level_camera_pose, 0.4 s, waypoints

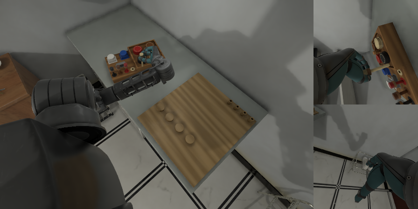R 342 574 -440, 0 100 0, 95 0 31, 96, tips 15 -12 123, 21 106 124, 4 106 125, -13 107 122. L -77 563 567, -84 38 40, -43 1 -91, 19, tips 15 -29 125, 24 -64 126, 7 -63 125, -10 -42 58. Base. Head 72 64. Camera 1502, 0 90 44, 100 0 0
R585643140500600500595500531096t500500500i500500500m500500500r500500500 L481641392416538540457501409019t500500500i500500500m500500500r500500500 B500500500 E500500

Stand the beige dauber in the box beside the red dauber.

L464646398411537525473501404006t501492498i499505499m500503499r500500501 E499500
